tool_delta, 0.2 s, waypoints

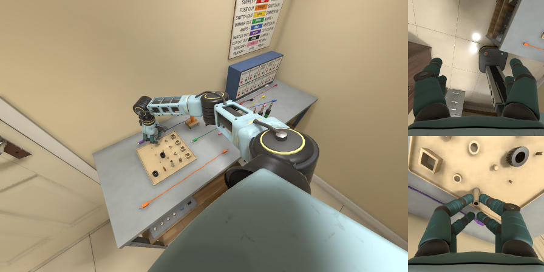R -266 569 463, -9 100 3, -29 0 -96, 7, tips 19 -11 131, 19 12 131, -19 9 130, -19 -10 130. L -431 291 -80, 0 100 0, 62 0 78, 112, tips 19 66 131, 19 -66 131, -19 -66 131, -19 66 131. Base. Head -52 50. Camera 618, 0 76 65, 100 0 0

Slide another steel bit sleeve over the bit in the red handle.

R500499475500500500493t500508496i500487494m500491496r500509496 L500500500 B500500500 E501500
